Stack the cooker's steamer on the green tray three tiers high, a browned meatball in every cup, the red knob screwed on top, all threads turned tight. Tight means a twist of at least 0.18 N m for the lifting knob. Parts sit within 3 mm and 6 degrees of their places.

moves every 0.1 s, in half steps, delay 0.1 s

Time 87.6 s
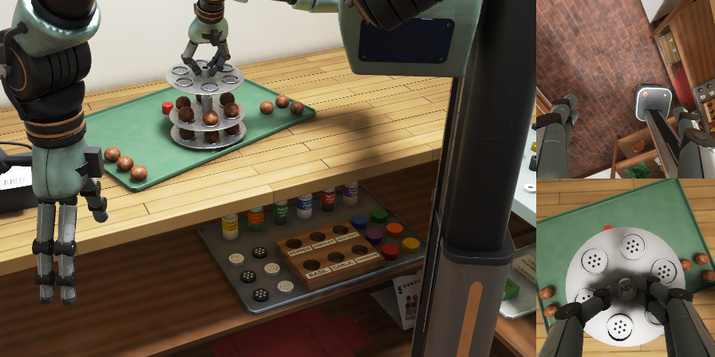C532 R465645605485594531590500544015t500483645i512516646m488514646e552600597 L448614400500600500509500600126t500575645i512426647m488426647e494496374

hold
hold
R503498499
R503500502496506495500
R503502507492512490500
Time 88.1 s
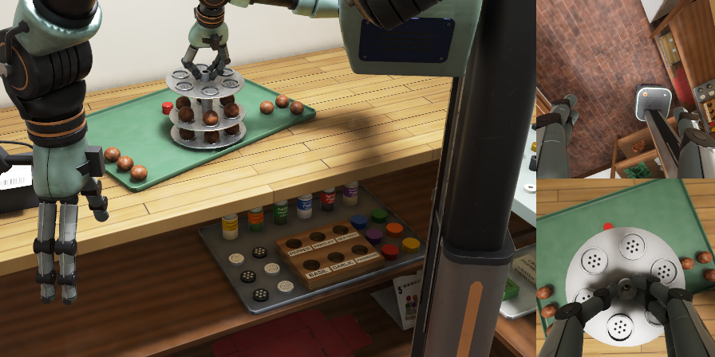C532 R465645606486594531590499544015t500483645i512516646m488514646e552600597 L448614400500600500509500600126t500575645i512426647m488426647e494496374

R503502507492510490500
R503506502
R504508500
R504510500
R504508500
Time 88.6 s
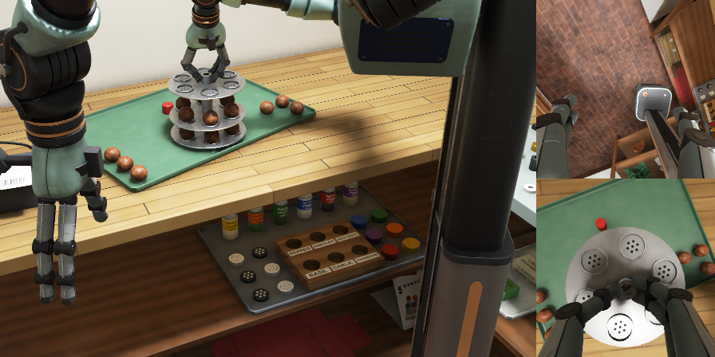C532 R466648607492596527592496539015t500483645i512516646m488514646e549601596 L448614400500600500509500600126t500575645i512426647m488426647e494496374

R504508500
R503510499
R503510499
R504510500
R506508502
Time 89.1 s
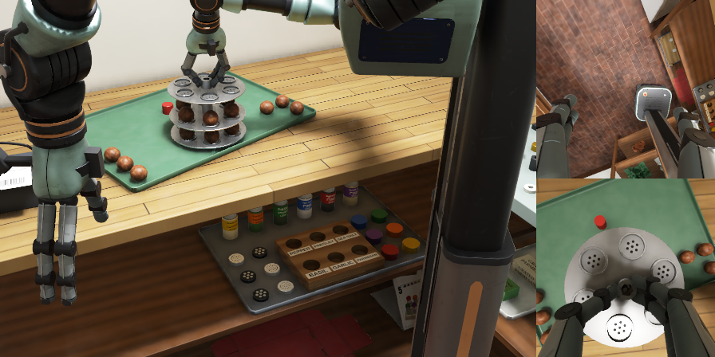C532 R465650606492596527592497539015t500483645i512516646m488514646e549603594 L448614400500600500509500600126t500575645i512426647m488426647e494496374

R505506503
hold
hold
hold
R504508500500496500500
